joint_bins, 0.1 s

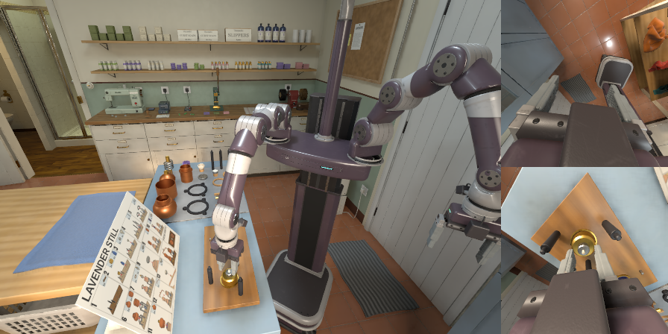R joints -8 77 0 65 0 37 0, 567 -113 925, 0 0 -100, 15 -99 0, 38. L joints 45 25 17 104 0 34 -45, 332 458 1115, 0 0 -100, 0 -100 0, 94. Torso joints 885. Base. Camera 966 200 1585, -76 -44 -48, -50 86 1

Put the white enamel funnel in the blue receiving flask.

134 119 132 140 128 121 124 102 128 128 128 128 128 128 128 255 128 128 128 128
